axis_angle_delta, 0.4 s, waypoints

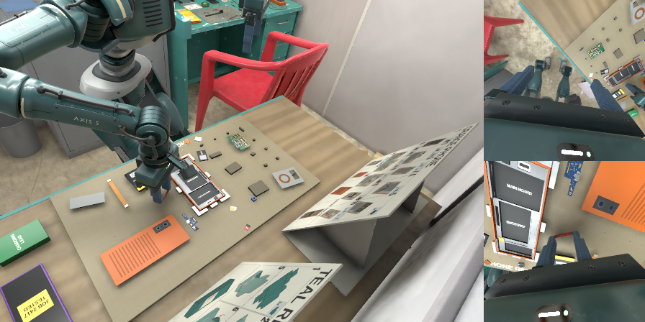R 316 -451 34, 0 1 -100, -6 -100 -1, 33. L 414 -48 273, 0 0 -100, 0 -100 0, 110. Base. Camera 543 -834 614, -9 69 -72, 96 25 12

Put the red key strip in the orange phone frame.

right position: 2.3 3.1 1.4; rotation: -0.01 0.01 1.00 19.7; gripper: 0.0
left position: 0.0 0.0 0.0
base: 0.0 0.0 0.0
